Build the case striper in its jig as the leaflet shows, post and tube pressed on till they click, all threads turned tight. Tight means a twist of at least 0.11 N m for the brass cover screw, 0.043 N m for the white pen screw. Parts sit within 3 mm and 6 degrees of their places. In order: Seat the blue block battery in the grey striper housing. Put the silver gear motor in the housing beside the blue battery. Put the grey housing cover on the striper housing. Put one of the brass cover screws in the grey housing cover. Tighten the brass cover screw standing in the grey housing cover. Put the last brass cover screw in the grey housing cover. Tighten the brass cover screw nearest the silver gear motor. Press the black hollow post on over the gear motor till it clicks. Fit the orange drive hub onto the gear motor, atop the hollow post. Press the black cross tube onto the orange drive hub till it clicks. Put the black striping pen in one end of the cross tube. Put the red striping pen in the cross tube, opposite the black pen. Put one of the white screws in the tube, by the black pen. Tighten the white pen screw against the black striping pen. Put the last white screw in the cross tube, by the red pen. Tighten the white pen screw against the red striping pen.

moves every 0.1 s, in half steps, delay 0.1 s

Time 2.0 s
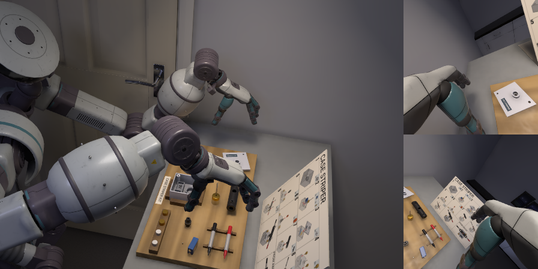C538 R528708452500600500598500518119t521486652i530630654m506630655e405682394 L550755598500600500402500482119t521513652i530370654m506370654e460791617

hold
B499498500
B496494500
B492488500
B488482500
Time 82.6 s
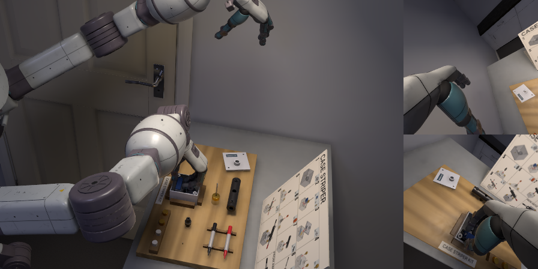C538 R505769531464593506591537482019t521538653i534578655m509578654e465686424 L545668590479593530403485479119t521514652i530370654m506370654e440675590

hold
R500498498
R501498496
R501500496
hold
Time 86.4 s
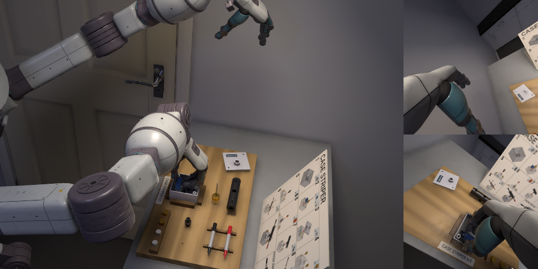C538 R505766531464593506591537482024t522536653i533580655m509580655e465686424 L545668590479593530403485479119t521514652i530370654m506370654e440675590

R497472504495500483500
R495470505494500477500e484458509
R495468507495498473500e486464510
R495474505496498477500e493484505
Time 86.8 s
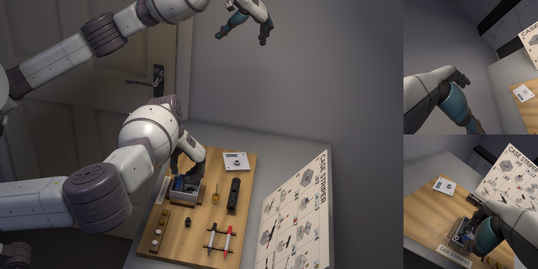C538 R505760531477597503595524481024t522536653i533580655m509580655e463680425 L545668590479593530403485479119t521514652i530370654m506370654e440675590

R498486502498500487500e500500500
hold
hold
hold
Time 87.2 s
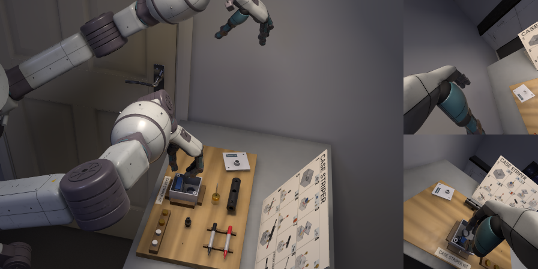C538 R505758532485599502597515481024t522536653i533580655m509580655e462678425 L545668590479593530403485479119t521514652i530370654m506370654e440675590

Rt499498501i500503501m500499499
Rt499488502i499515503m499491493
Rt499471503i494532503m498477472
Rt500460499i490539498m499476454
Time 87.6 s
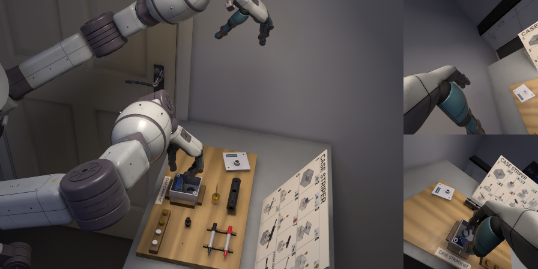C538 R505758532485599502597516481033t521528655i533591657m508573649e462678425 L545668590479593530403485479119t521514652i530370654m506370654e440675590

Rt501464496i492531494m500487452
Ri494516495m501497473
Rm501499490
Rm501500495
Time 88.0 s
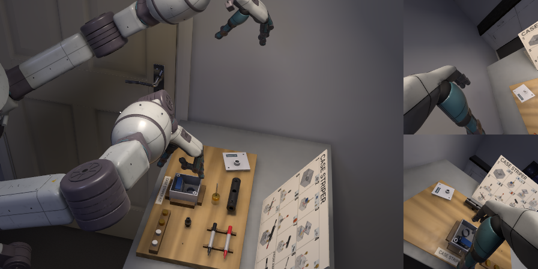C538 R505758532485599502597516481081t522488652i523625654m508554597e462678425 L545668590479593530403485479119t521514652i530370654m506370654e440675590

hold
Rm500501497
hold
hold
R500502498502482498500t500509501i500496501
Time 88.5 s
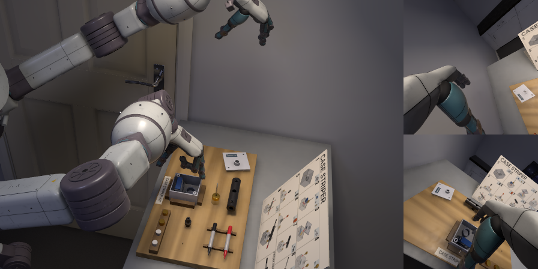C538 R505758532484599502597516481084t522486652i522627654m508554593e462678425 L545668590479593530403485479119t521514652i530370654m506370654e440675590

R499504496505464495500t500512501i500493501
R497506491509452494500t500513501i500491500e493526440
R497506491509446494500t499511500i499493499e490528433
R497506491509442494500t500511500i500494498e489534429
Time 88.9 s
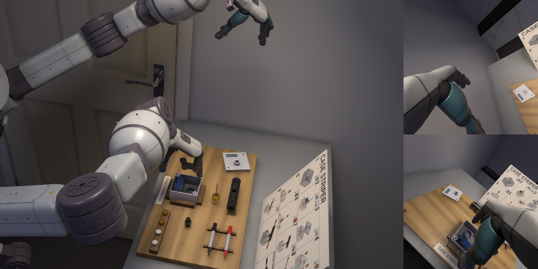C538 R505759531487599502599512507065t522500653i522616656m508554593e462681418 L545668590479593530403485479119t521514652i530370654m506370654e440675590

R497508493511438494500t500511500i500494499e489542429
R496508491512436492500t500506500i500492500e486544430
R497508491510434492500t500505500
R497508491508434491500t500504500i500494500
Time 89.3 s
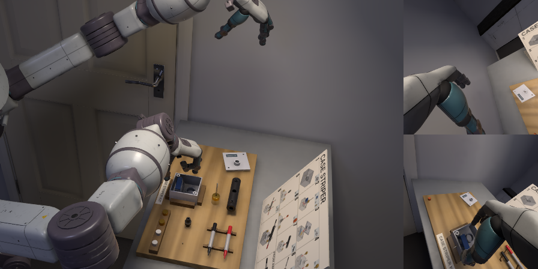C538 R505760530492600504587505549049t521511653i522607655m508554593e459688405 L545668590479593530403485479119t521514652i530370654m506370654e440675590

R497510491508436491500t500501500i500498500
R497510491508438491500t500507500i500493500m500500498e493544462
R497508493507440493500t500500501i500499500m500500501
R499508494505444493500t500507500i500492500m500500499
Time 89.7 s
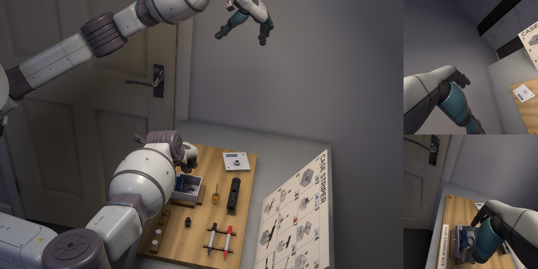C538 R505762528497600505557497582041t521516653i522600655m508554592e458698395 L545668590479593530403485479119t521514652i530370654m506370654e440675590

R499508494505450493500t500498500i500501500m500500501
R499510496503458494500i500502500
R499510496503466496500e504530499
R498508498500478498500
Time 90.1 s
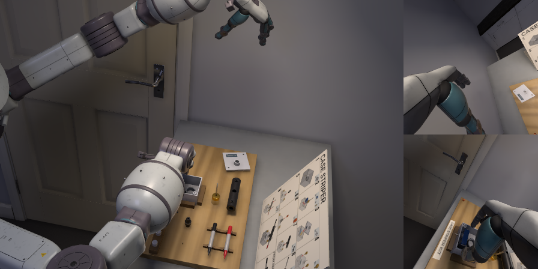C538 R504764527500600507527493596041t521515653i522600655m508554593e458707392 L545668590479593530403485479119t521514652i530370654m506370654e440675590

hold
hold
hold
R500506500
R500512500
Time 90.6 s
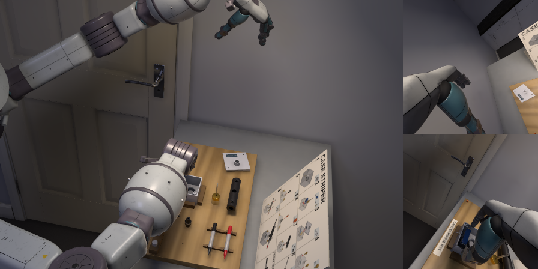C538 R504764527500600508520492598042t522515653i522601655m508554593e459709392 L545668590479593530403485479119t521514652i530370654m506370654e440675590

R500514502
R500512502
R500510500498500498500
R500510500
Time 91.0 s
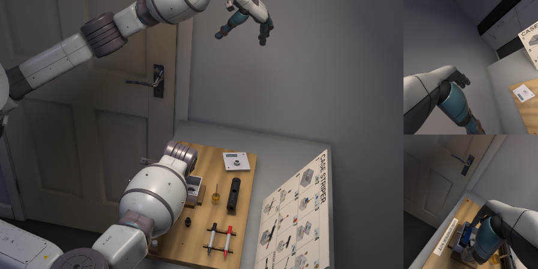C538 R504767527500600508521493598042t522515653i522601655m508554593e459710393 L545668590479593530403485479119t521514652i530370654m506370654e440675590

R500508500
R500506500
R500504500
hold
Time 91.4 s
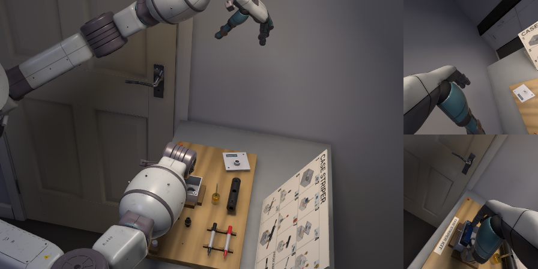C538 R504768527501600507521493598042t522515653i522601655m508554593e459711393 L545668590479593530403485479119t521514652i530370654m506370654e440675590

hold
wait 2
R500500500502502500500t500502500i500498500
R500500500504502499500t500505500i500495500
R500502500t500505500
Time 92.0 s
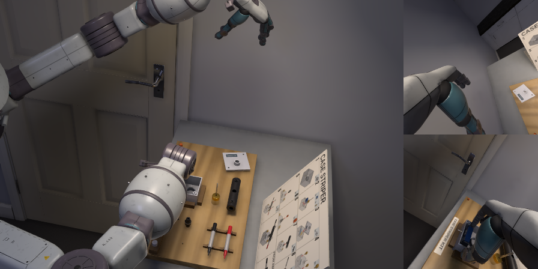C538 R504769527501600508521492597041t522515653i522600655m508554593e459711393 L545668590479593530403485479119t521514652i530370654m506370654e440675590

Rt500501500i500499500
Rt500506500i501494500m500500499
Rt501514498i502486498m500500496
Rt502523497i503478497
Rt502524496i503477496m500500496
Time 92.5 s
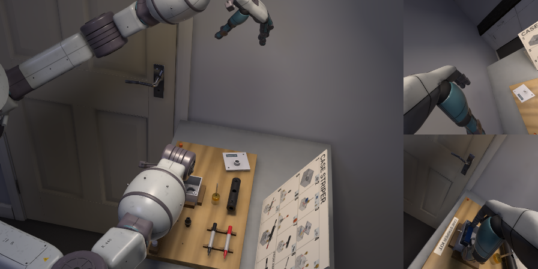C538 R504769527502600509521491597038t521517653i522598655m508554591e459711392 L545668590479593530403485479119t521514652i530370654m506370654e440675590

R500500500t502525496i503476496m500500496
Rt501525496m500500496
Rm500500496
Rm500500496
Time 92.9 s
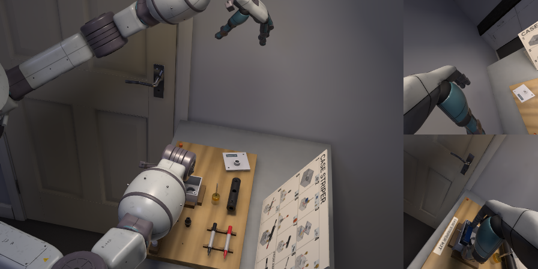C538 R505768527502600509522491597036t523519653i521596654m508554586e458711392 L545668590479593530403485479119t521514652i530370654m506370654e440675590

Rm500500496
Rm500500496
Rt499524495m500501497
R498502502502498500500
